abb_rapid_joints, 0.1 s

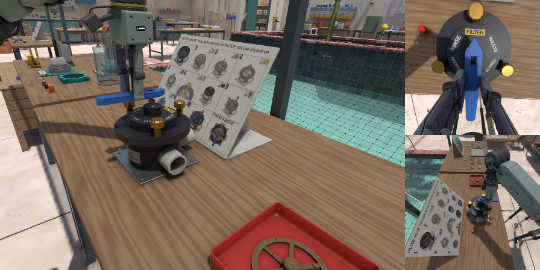R joints -66 118 60 108 51 107 122, 592 9 185, -3 0 -100, 5 -100 0, 24. Torso joints 569. Camera 395 -466 331, 56 69 -45, 79 -62 3
MoveAbsJ [-66.2,118.1,60.2,108.0,51.4,106.6,122.2], vmax, fine, tool0;
g_MoveTo 24.0;
Set_torso [568.6];

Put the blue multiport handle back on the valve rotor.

MoveAbsJ [-66.3,117.7,60.5,108.6,51.8,106.2,122.1], vmax, fine, tool0;
g_MoveTo 19.3;
